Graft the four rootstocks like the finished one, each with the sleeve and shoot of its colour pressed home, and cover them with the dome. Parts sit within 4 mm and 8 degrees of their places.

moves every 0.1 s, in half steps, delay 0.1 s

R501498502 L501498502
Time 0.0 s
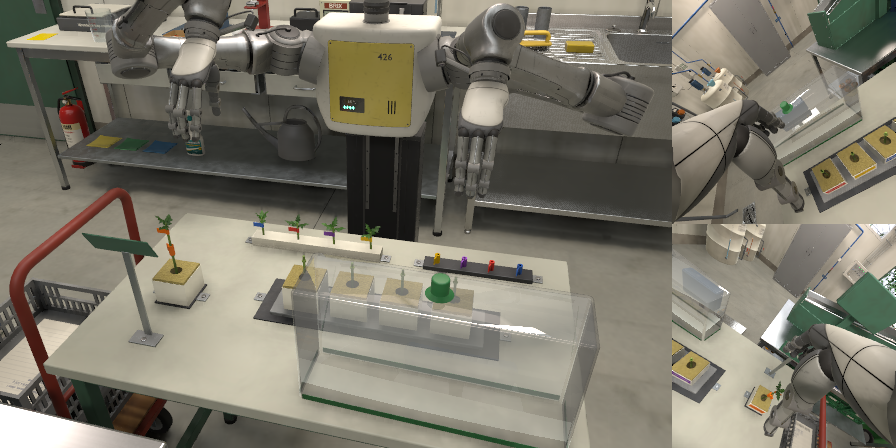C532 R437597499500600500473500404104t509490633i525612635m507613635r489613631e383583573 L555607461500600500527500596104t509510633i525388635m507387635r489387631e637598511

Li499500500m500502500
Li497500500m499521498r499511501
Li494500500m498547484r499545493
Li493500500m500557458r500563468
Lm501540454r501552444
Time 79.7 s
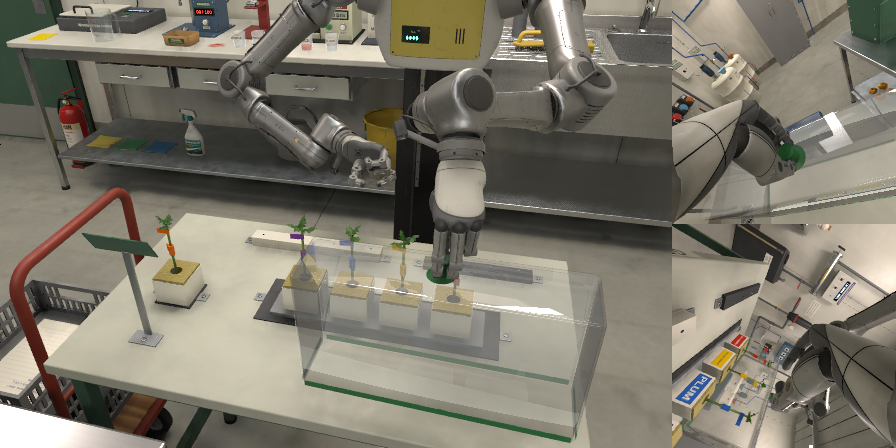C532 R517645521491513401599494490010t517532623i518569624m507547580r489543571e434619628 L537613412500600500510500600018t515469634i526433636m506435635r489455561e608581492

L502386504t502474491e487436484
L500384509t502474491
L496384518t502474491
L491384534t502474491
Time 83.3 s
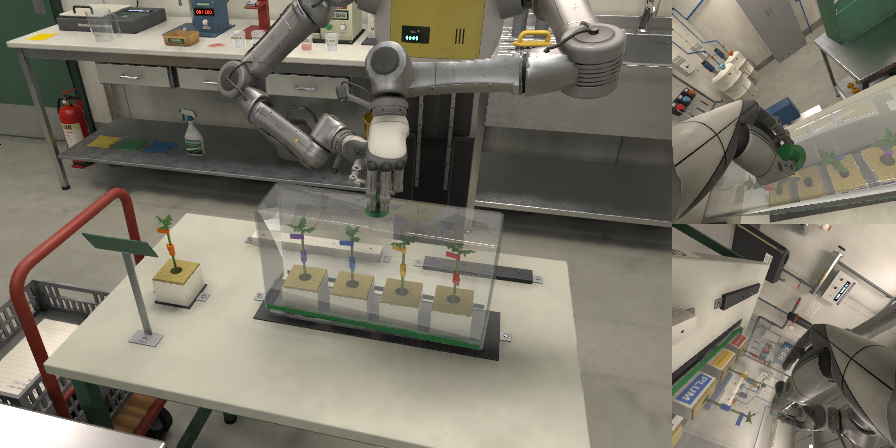C532 R517645521491514401599494490010t517532623i518569624m507547580r489543571e434620628 L517623465500600500507500600018t515469634i526433636m506436635r489453560e609569489

Lt500474491
Lt500474491
Lt500474491
Lt499474491i496517494
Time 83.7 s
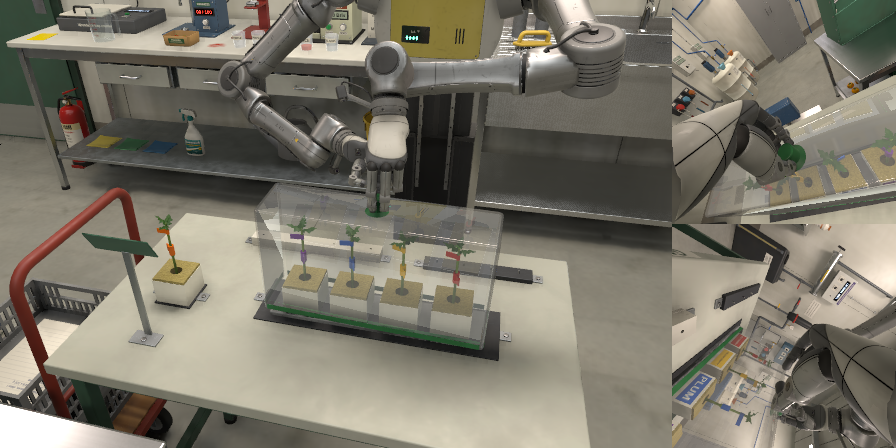C532 R517645521491513401599494490010t517532623i518569624m507547580r489543571e434620628 L517623465500600500507500600018t515469634i526433636m506436635r489453560e609569489

Lt499474491
Lt499474491
L504496503500498500500t499474491
L505496502t499474491
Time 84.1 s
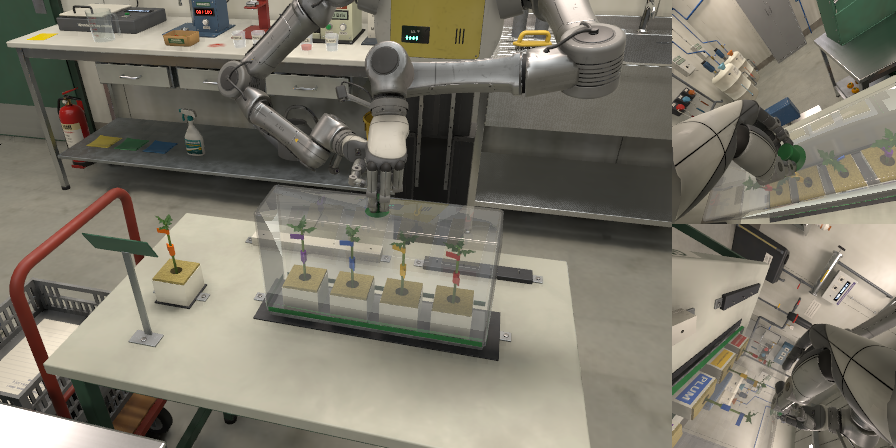C532 R517645521491513401599494490010t517532623i518569624m507547580r489543571e434620628 L517623465500600500507500600018t515469634i525433636m506436635r489453560e609569489

L505496502500498500500t499474491
L505494502500498500500t499474491
Lt499474491
Lt499474491
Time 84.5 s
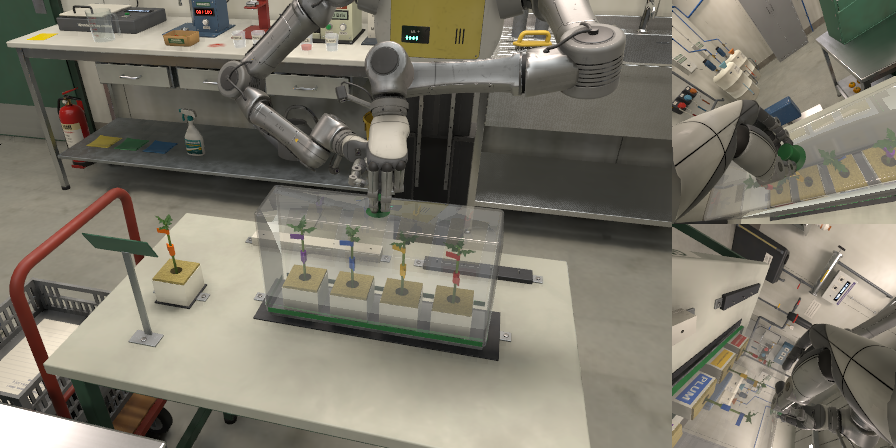C532 R517645521491513401599494490010t517532623i518569624m507547580r489543571e434620628 L518623465500600500505500600018t515469634i525433636m506436635r489453560e609569489

L503496501t499474491
Lt499474491
Lt498474491
Lt498474491m501509496
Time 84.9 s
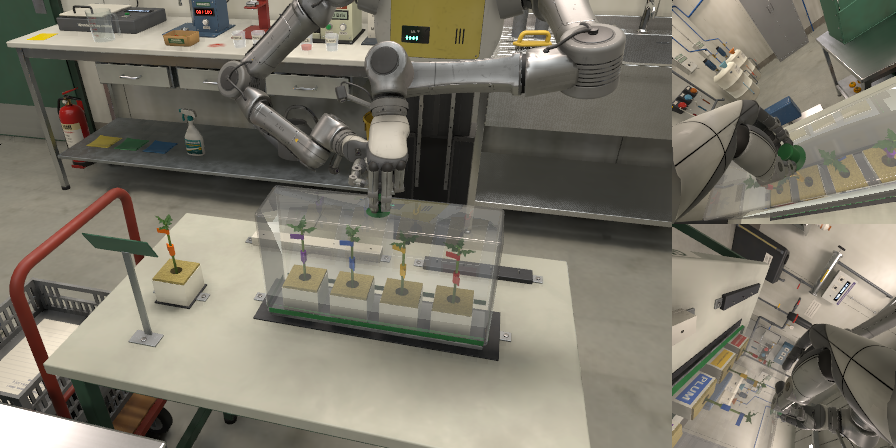C532 R517645521491513401599494490010t517532623i518569624m507547580r489543571e434620628 L518623465500600500505500600018t515469634i525433636m506436635r489453560e609569489

Lt498474491
Lt498474490
Lt498474490i498516494m499509496
Lt498474490
